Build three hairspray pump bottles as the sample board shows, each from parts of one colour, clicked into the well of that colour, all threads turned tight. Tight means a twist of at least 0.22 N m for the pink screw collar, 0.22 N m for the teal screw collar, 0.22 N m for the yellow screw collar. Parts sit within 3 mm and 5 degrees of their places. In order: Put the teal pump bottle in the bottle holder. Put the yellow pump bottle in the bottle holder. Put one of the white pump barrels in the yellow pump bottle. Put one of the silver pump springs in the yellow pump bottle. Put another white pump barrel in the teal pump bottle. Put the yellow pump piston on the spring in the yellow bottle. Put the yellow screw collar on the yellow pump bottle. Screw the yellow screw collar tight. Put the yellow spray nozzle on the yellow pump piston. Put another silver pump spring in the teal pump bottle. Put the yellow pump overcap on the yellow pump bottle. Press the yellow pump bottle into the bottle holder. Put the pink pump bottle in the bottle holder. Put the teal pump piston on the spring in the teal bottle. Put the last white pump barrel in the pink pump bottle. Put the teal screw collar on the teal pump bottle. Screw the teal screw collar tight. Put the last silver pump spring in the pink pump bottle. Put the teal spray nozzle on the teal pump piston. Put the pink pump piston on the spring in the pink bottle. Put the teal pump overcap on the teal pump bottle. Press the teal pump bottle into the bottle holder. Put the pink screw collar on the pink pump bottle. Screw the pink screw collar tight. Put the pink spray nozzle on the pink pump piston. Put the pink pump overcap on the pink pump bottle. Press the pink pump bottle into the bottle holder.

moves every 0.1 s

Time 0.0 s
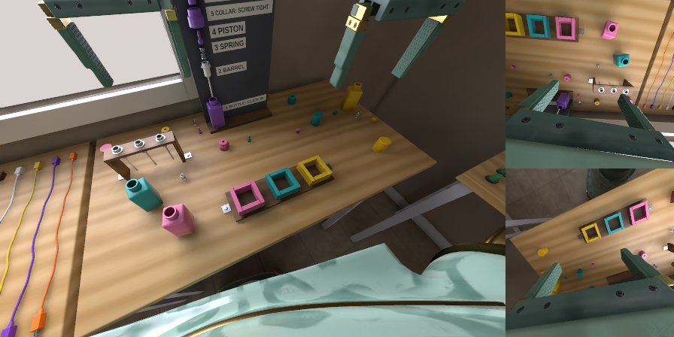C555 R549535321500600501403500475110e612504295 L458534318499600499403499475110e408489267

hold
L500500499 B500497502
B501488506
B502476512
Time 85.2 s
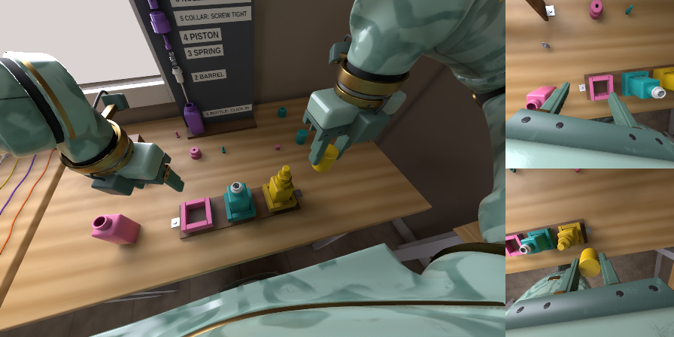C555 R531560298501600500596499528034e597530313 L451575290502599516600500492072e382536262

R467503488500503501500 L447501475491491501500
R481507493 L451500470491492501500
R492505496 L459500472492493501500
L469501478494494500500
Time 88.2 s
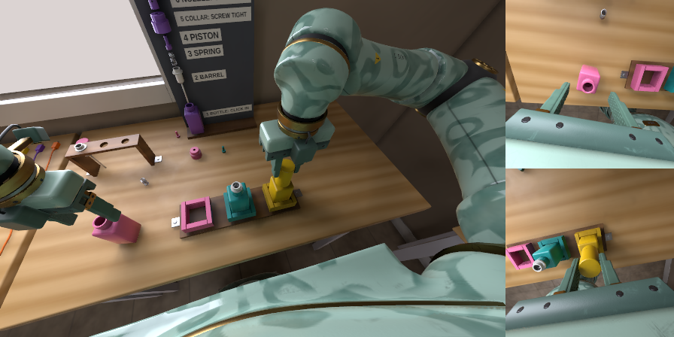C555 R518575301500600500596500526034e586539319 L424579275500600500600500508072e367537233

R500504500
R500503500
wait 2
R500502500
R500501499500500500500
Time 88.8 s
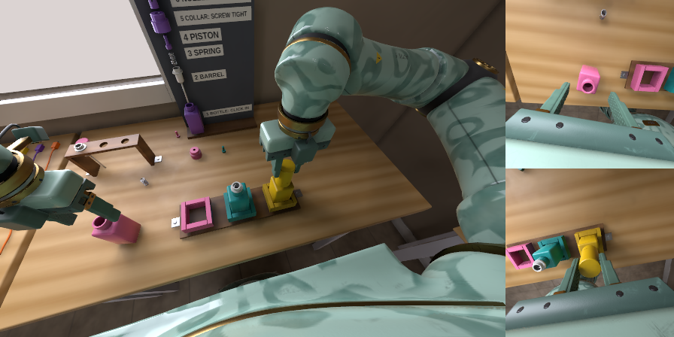C555 R518575301500600500596500526034e586538319 L424579275500600500600500507072e367536233

R500499499
R500498499
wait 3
R500499499
R500499500500500500530
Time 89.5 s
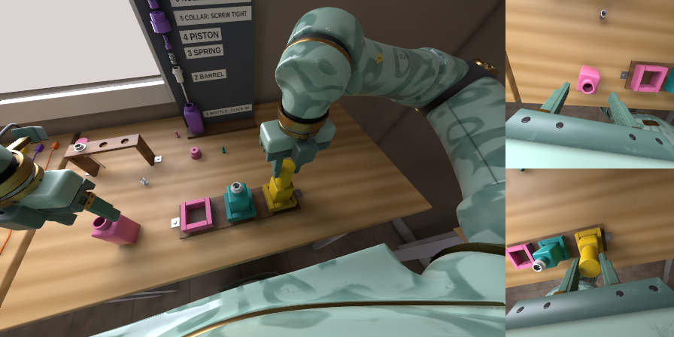C555 R518575301500600501596500526034e586538318 L424579275500600500600500507072e367536233

hold
hold
R500500499
R500502499
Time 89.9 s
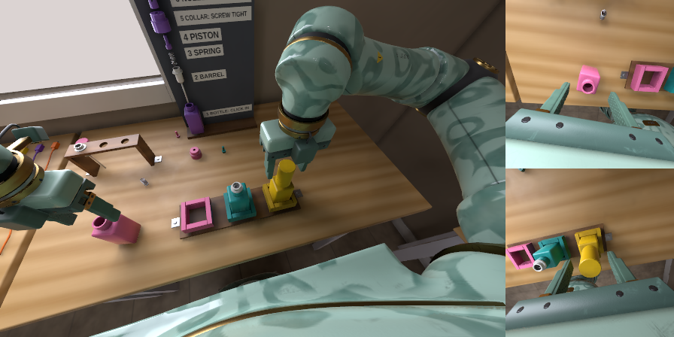C555 R518575301500600501596500526064e586538318 L424579275500600500600500508072e367536233

R500510499
R500518500
R501522500
R501523499
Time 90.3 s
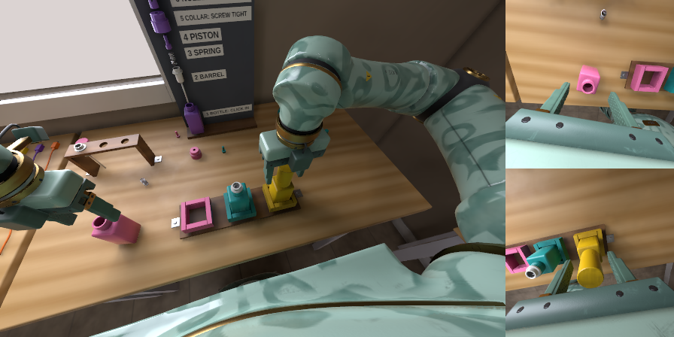C555 R518582301500600500596500526064e587542318 L424579275500600500600500507072e367536233

R500518499
R500513500
R500508500
R500505500
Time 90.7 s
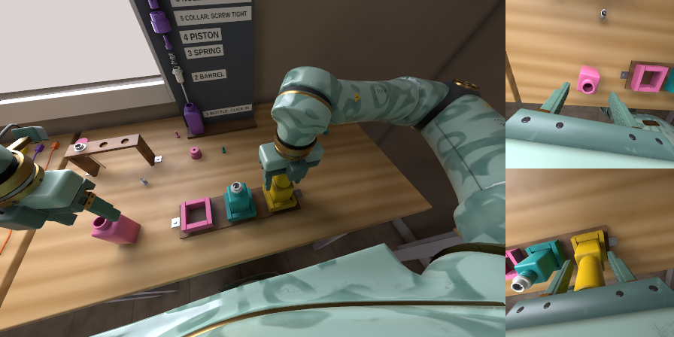C555 R518588301500600500596500526064e588546317 L424579275500600500600500507072e367536233

hold
hold
R500500500500500500460
R500500500500500500460
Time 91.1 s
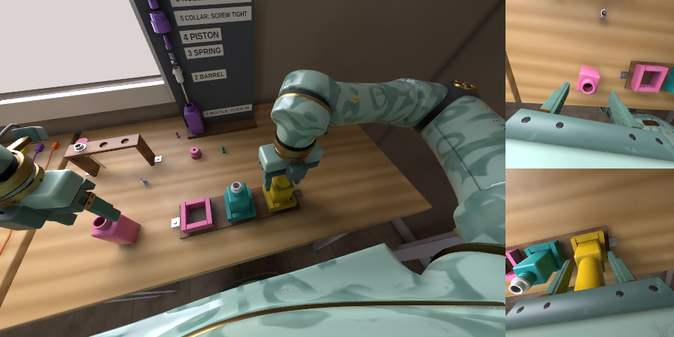C555 R518589301500600500596500526059e588546317 L424579275500600500600500507072e367536233

R501500499500500500460
R500500499500500500490
R500500499500500500490
R500500499500500500490
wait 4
R500499499
hold
R500498499
R500497499
hold
hold
hold
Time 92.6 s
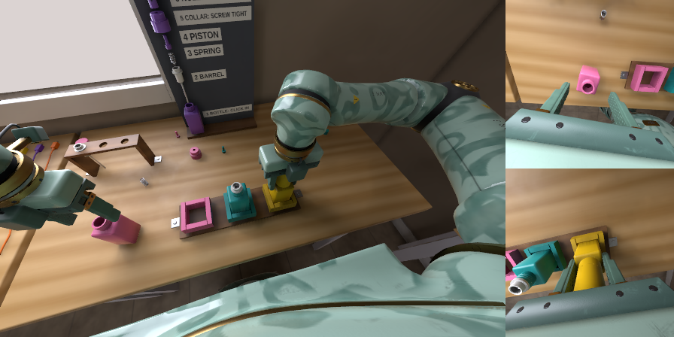C555 R518589301500600500596500526045e588546317 L424579275500600500600500507072e367536233

R500499499 L499501498492500499500
R500500499500500500517 L498503498484501499500
L498504499486501499500
L499505499491500499500
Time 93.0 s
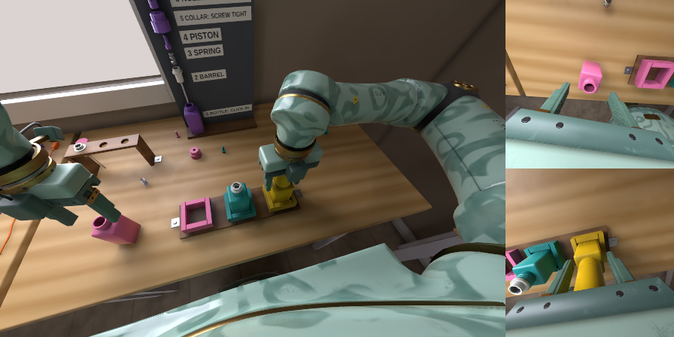C555 R518589301500600500596500526062e588546317 L424580275501599484600500507072e368536237

L499508498
L500513499
L500519500
R500498500 L500523500
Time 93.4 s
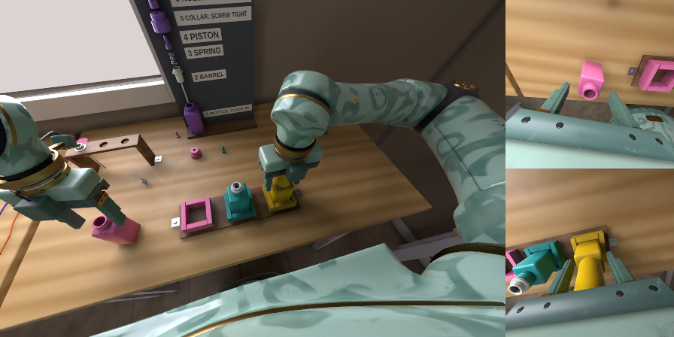C555 R518589301500600500596500526062e588547317 L424586275502598480600500507072e369539238

R500486500 L500522499
R501472500 L500519499
R501458500e494478504 L500515499
R499450500 L500510500
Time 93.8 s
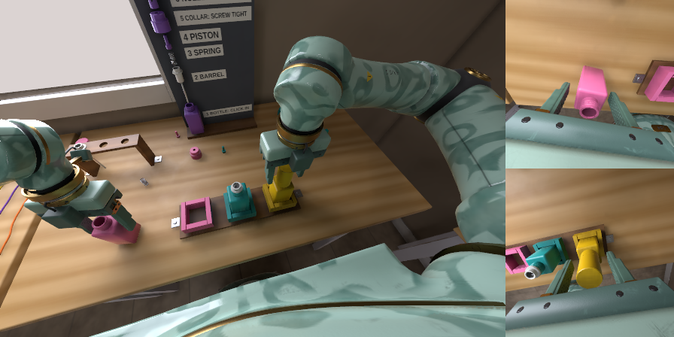C555 R518578301500600501596500526062e586540318 L424594274502598480600500507072e369545237

R495457503500499500500 L500505500
R490470509500498500500 L500503499500500500460
R479485522499496500500 L500502500500500501460
R467497533499495500465 L500501500500500501460
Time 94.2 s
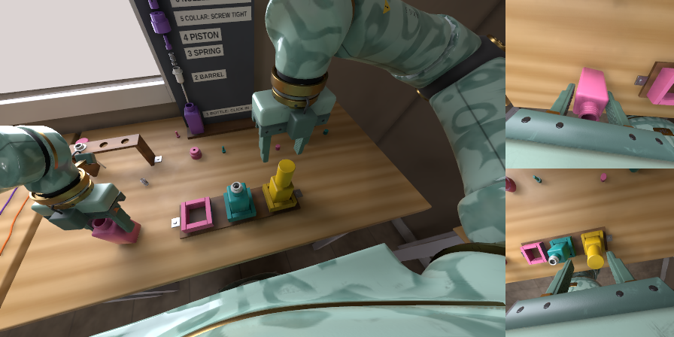C555 R513564306500600500596500529062e581531320 L423596275501598480600500507045e369546237

R461508539500494500500 L500500500500500500460
R459517541501494500500 L500500500500500500490
R461525540501494501500 L500500500500500500490
R462531538501494501500 L500499500500500500490
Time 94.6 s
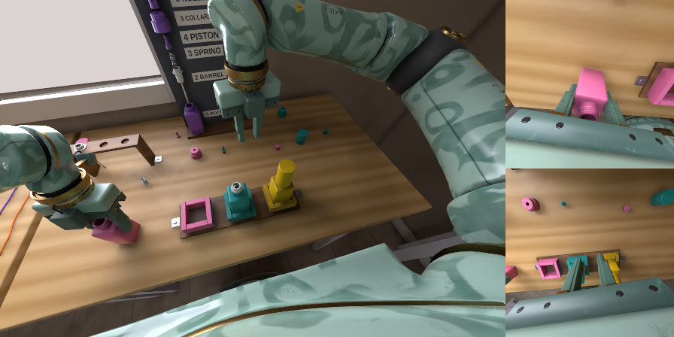C555 R496571323500600499593500538027e567530323 L424596275501598480600500507045e369546237

R464535536501494501500 L502490500
R465537535501494501500 L505480501
R469536531501495501500 L518478504500498500500
R474533526501495501500 L532481508500495500500
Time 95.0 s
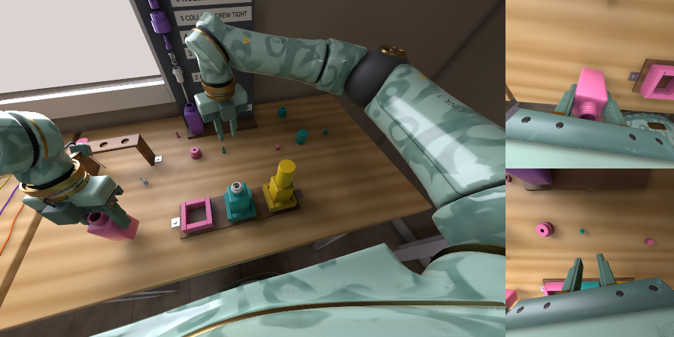C555 R481586338501600499589500545027e552537323 L427590276501598480600500508045e370542241

R485531516e481520496 L543482511500494499500
R495527506501498501500e494521497 L549483513500494499500
R499517501e499512499 L553485514500493499500
R500506500e500504500 L554489514500493499500
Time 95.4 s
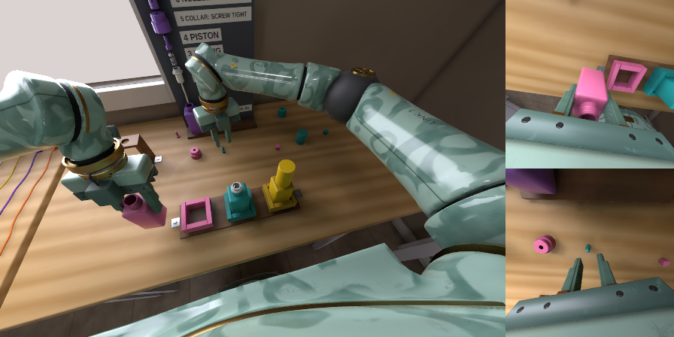C555 R477597342500600499587500549027e546543321 L447583281503598480598501518045e380537261

L549494512500494499500
L542498510501495499500
L528503507501496499500
L515506504
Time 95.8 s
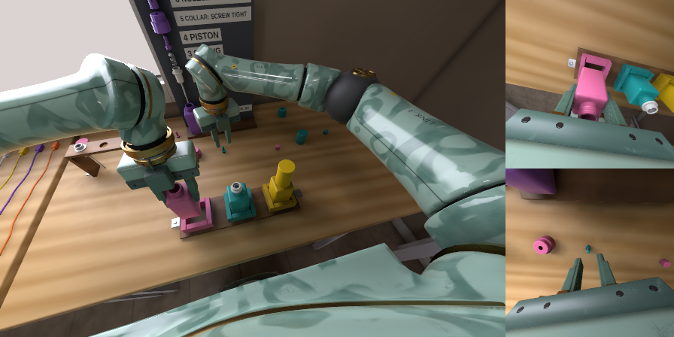C555 R477597342500600500587500549027e546544321 L464582286504598481597501525045e393536274

L506505501
hold
hold
L500499500
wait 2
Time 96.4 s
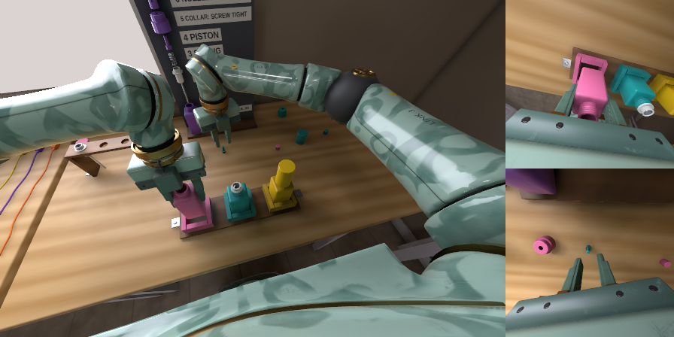C555 R477597342500600500587500549027e546544321 L466584286505598481597500526045e395537275

hold
L498501498500501500500
L496503497
L497505498500501500500
L498505499
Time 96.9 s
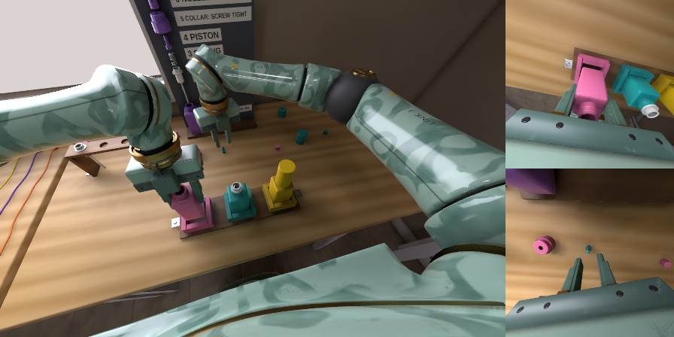C555 R477597342500600500587500549027e547544321 L465585286505598481597500524045e394538275

L499505499500501500500
L500507499
L500512499e501513499
L500516499e501516499
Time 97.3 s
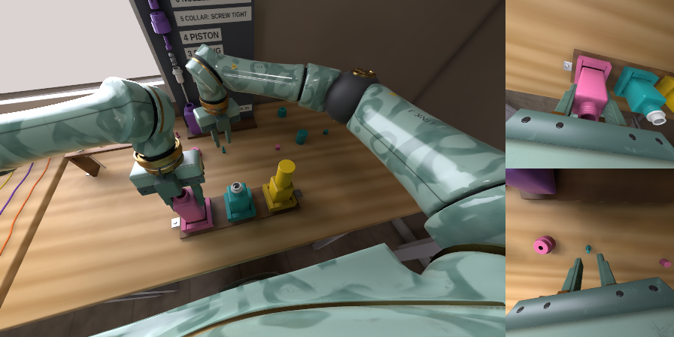C555 R477597342500600500587500549027e546544321 L465589286505598481597500523045e394542274

L500514499e501513499
L500510500
L500508500
L501509499
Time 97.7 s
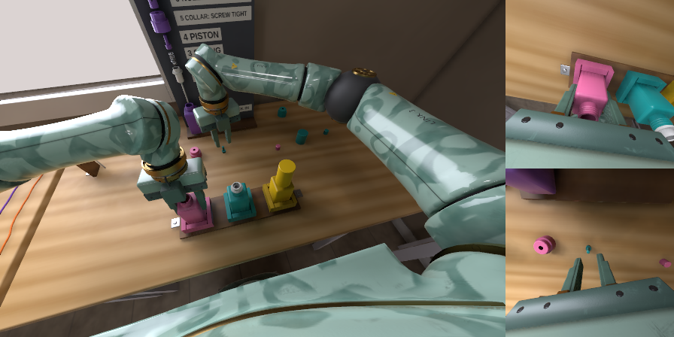C555 R477597342500600500587500549027e546544321 L465594286505598481597500523045e394546273

L500509499
L500511499
L500512499
L499511499500500500500
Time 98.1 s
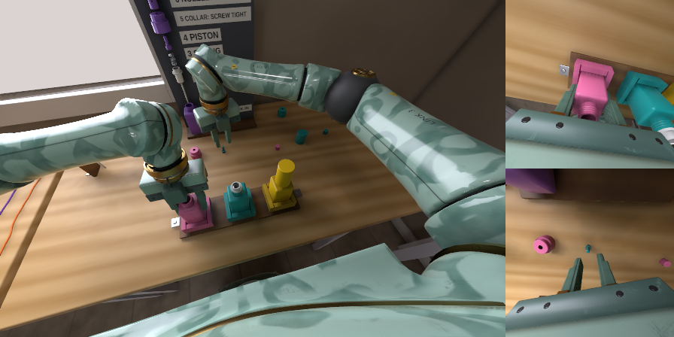C555 R477597343500600500587500549027e546544322 L465595286505598481597500523045e394547274

L499507499
L499504499
hold
hold
L500502500
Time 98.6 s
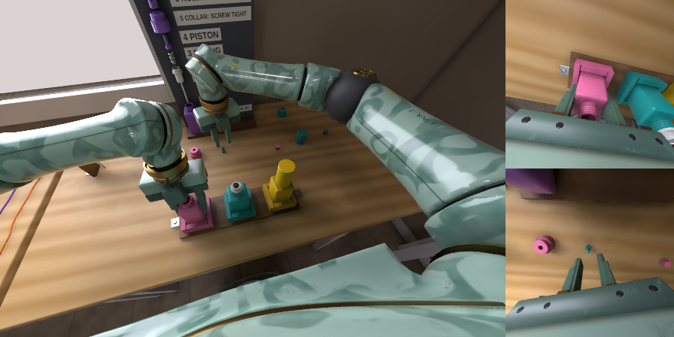C555 R477597342500600500587500549027e546544321 L465594286505598481597500523045e394546274

L500500500
L500499500
L500498500
L500497500
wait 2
R499506501 L500498500
R497512502 L500500500500500500523
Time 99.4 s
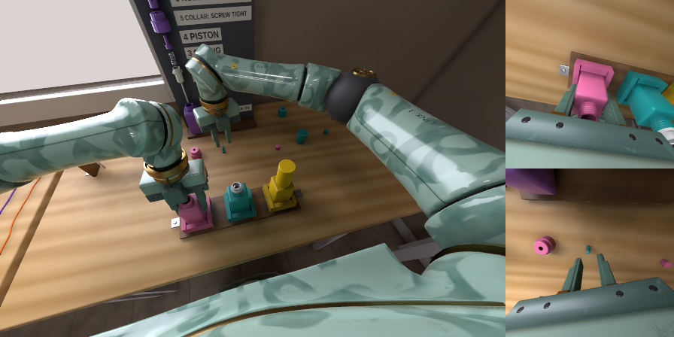C555 R477598343500600500587500549027e546544321 L465594286505598481597500523045e394546274

R497515502
R499515501 L500500499
R500512499
R500509499
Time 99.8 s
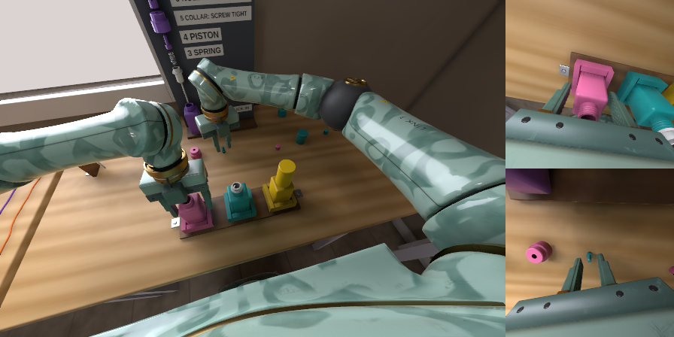C555 R476604343500600500587500549027e545548320 L465594286505598481597500523068e394546274

R500506500
R501504500500500500480 L500498500
L500486500
R500501499 L500472500
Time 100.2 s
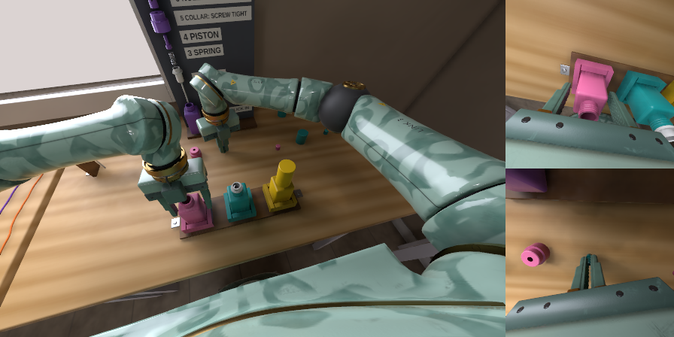C555 R476606343500600500587500549006e545549320 L465592286505598481597500523068e394544274

R500500499501500500497 L497459501502501500500
L492453503503502501500
R500500500500500500500 L478463510504503501500
R500498499499500500506 L464477518506504501468
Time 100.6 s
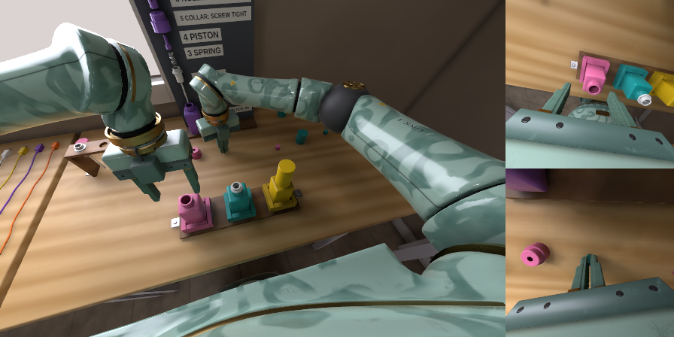C555 R476606343500600500587500549005e545549320 L460575288503599485598500521068e390530272

R500488497 L452489523507504502500
R502476493 L446497526507504502500e475510473
R507470479 L445500526507504502500
R512468465 L444501527507504502500
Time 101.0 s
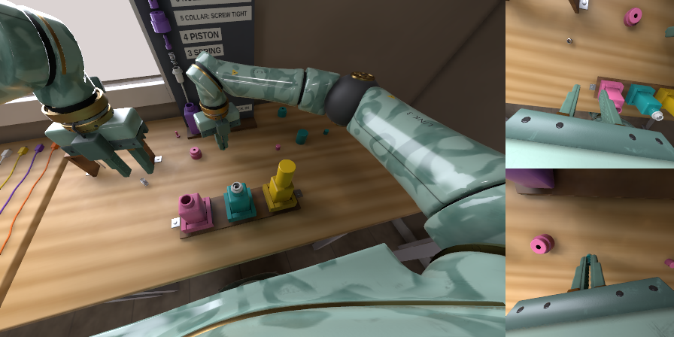C555 R477598339500600500587500549006e548544321 L438572299501600495599499514036e380532260

R515467456500500499500 L444501527507504502500
R516466452 L444501527508504502500
R516466451 L443500527508504502500
R517466451e509489501 L444500527508504501500
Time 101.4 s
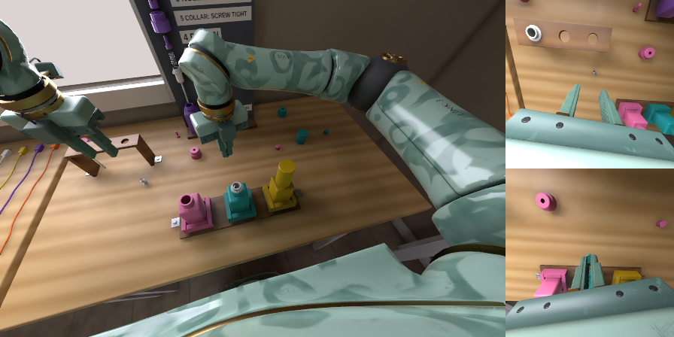C555 R484583319500600501587500549006e556538323 L414572311500600506600500508036e374538251

R518467450 L445501527508504501500
R518470451 L446501526508504501500
R517478454 L452501523507503501500
R516487460 L463502518505502501500
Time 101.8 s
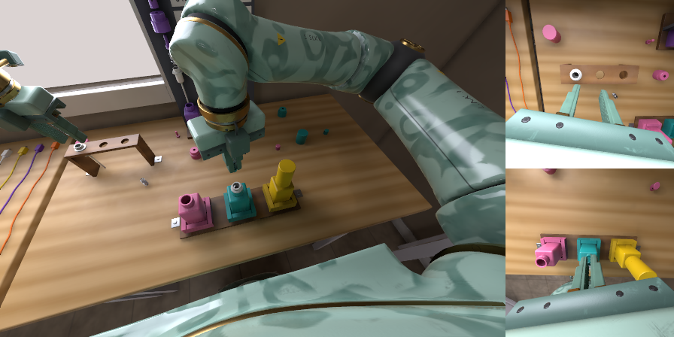C555 R491571299500600501587500549006e557533323 L391572322501599517600499502036e373544248

R512497471 L478508512503501502500
R508504483 L491513505
R504505492 L498510502
R501502497 L500504500501500500500
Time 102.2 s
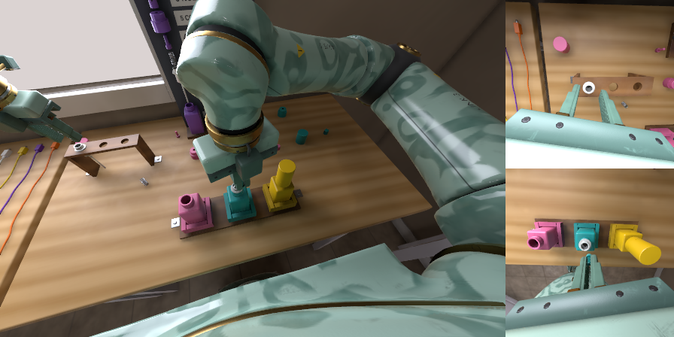C555 R495571290500600500587500549006e557535323 L385575325500598519600500501036e374547248

hold
hold
hold
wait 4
R497501503 L500505501
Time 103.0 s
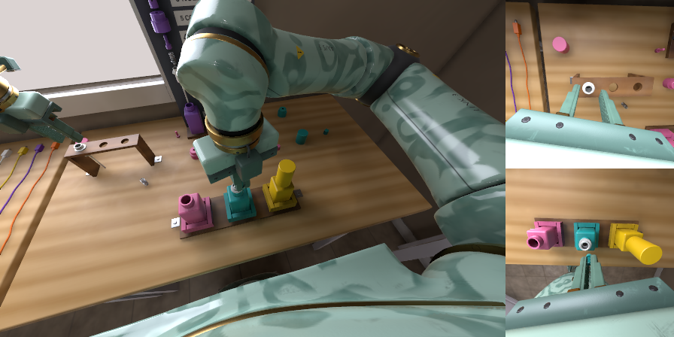C555 R495571290500600499587500549006e557535323 L385576325500598520600500501036e373547247

R494502506 L499510502
R493502506 L499512502
R494502505501500500500 L500511501e503510500
R496503503 L501507500
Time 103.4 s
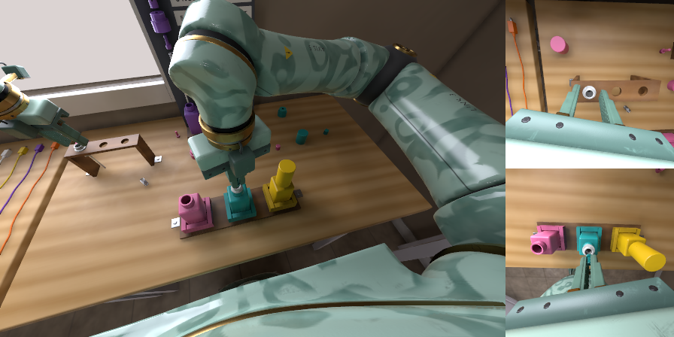C555 R492573293500600500587500549006e556535323 L385581326500598520600500501036e374550248

R498503502 L501504499500500500478
R500504501 L500502499
R500505500 L500501499
R500506499
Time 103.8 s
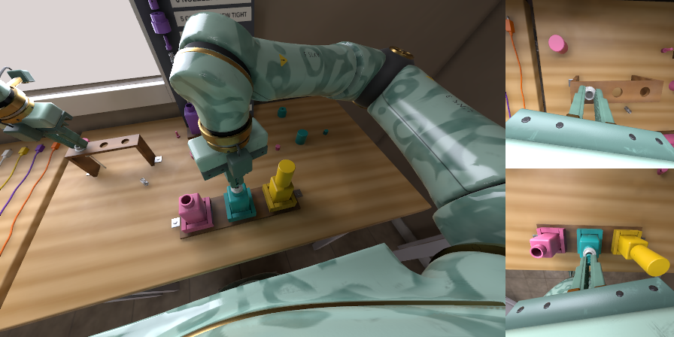C555 R491575294500600500587500549006e555536323 L385582326500598520600500501018e374552247

R500506499
R501504500e500507500 L500501500500500500496
R501503500500500500518 L500499500
L500490500
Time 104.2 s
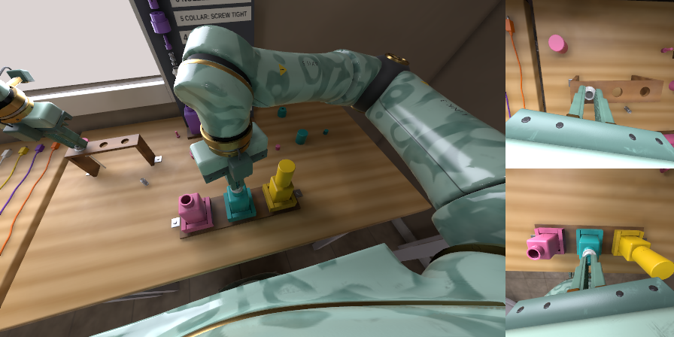C555 R491577293500600500587500549021e556539323 L385582326500598520600500501018e374552248

L500477500
R500500499 L500464499
L501455499
L501451499
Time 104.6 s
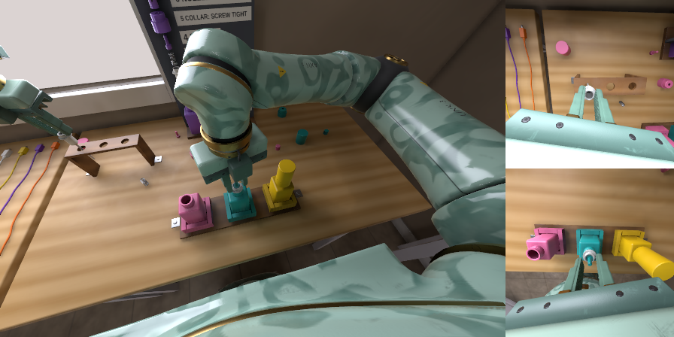C555 R491577293500600500587500549024e555539323 L385568326500598520600500501018e374544250

R500497500 L503451499
R501487500 L514464494
R501477501 L527479487
R504481509 L540489480
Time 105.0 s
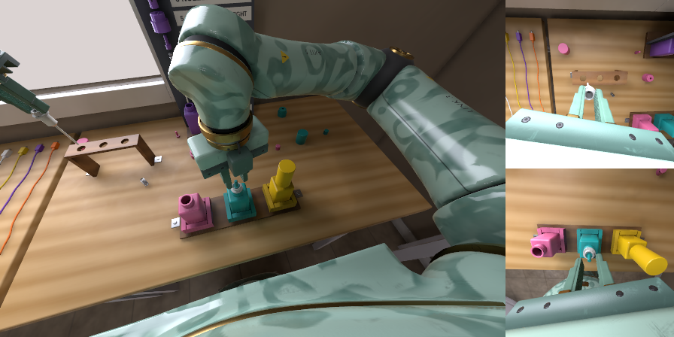C555 R491572294500600500587500549024e555535323 L391552323499598520600500501018e374533251

R509492520501500501500 L551493476
R515504536502500502500 L557495474
R519513547503500502529 L558494473
R521516553503500501500 L558494473
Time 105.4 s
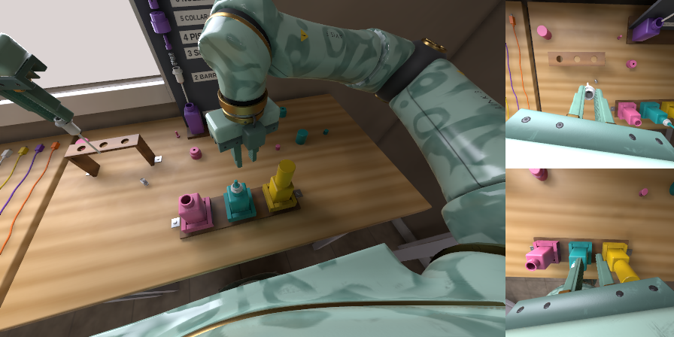C555 R497573308498600503587500549026e567534323 L414549313499598520600501501018e374527250

R521516555503500501500 L558495473
R522515556503500502500 L558496473
R522515557504500502500 L559497472
R522513557504500502500 L559498472500501499500
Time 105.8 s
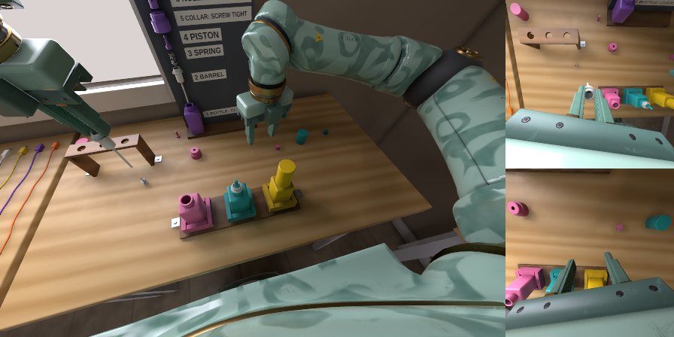C555 R506580333496600506587500549053e580536320 L438548301499598520600501502018e379518257

R522512557503500502500 L558499472
R522511558503500502500 L554500474
R522510558504500501500 L549500477
R522509558504500501500e498507500 L534504484
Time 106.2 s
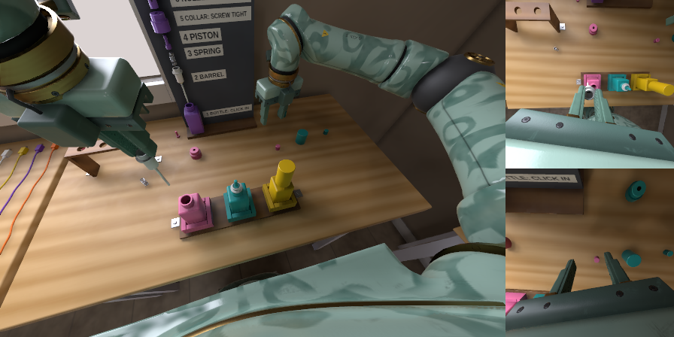C555 R516585358494599510587501549053e584537319 L461548290498598521600502501018e392508267

R522508559504500502500 L520507490
R521508558504500502500 L509505495
R520506556504500502500
R517507548504500501500
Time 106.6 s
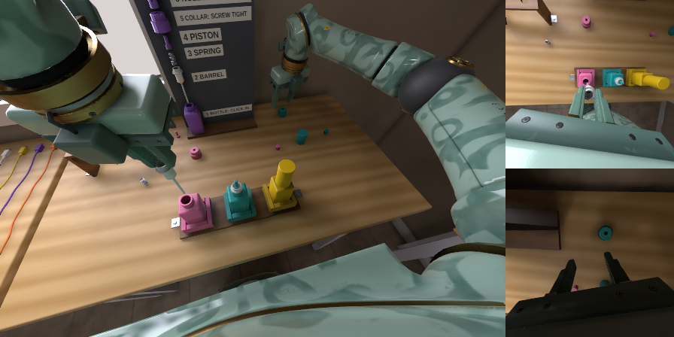C555 R526588383491599514587501549053e578539321 L466550288499598520600501501018e395508270

R513509537504500501500 L500500499500500499500
R507515521
R502520507
R500514501
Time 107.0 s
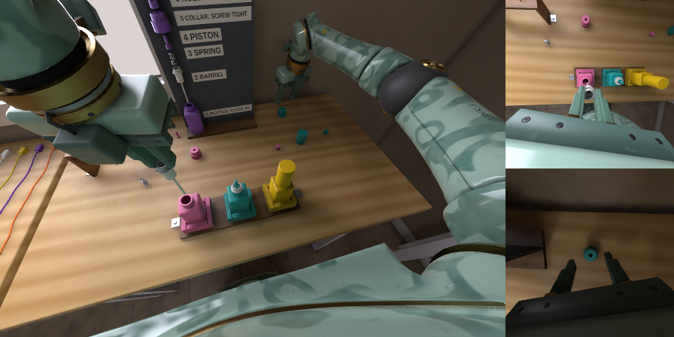C555 R530595394490598517587500549053e572541322 L466550287500598520600500501018e395508270

L501499500
hold
hold
R500500500
hold
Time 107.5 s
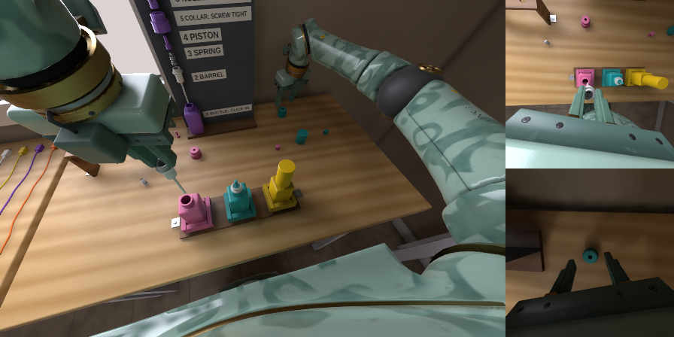C555 R530596394490598517587500549053e572542322 L466550288500598520600500501018e395508270

hold
hold
R500506500 L497508498
R500514501e498503500 L494517497e494517502
R499518501e496510499 L495523498
